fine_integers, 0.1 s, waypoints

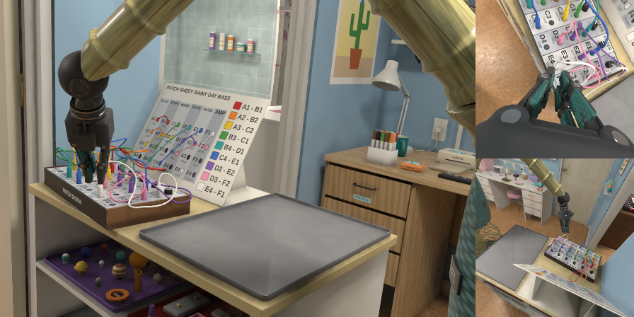R 859 -271 941, 16 -45 -88, -95 -32 -1, 12. Base. Camera 329 594 1217, 25 -94 -23, -96 -27 8
85898,-27130,94053,22733,-16361,5853,1198,0,0,0

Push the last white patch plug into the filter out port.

84079,-25840,98862,22639,-16298,5941,1200,14,5,6
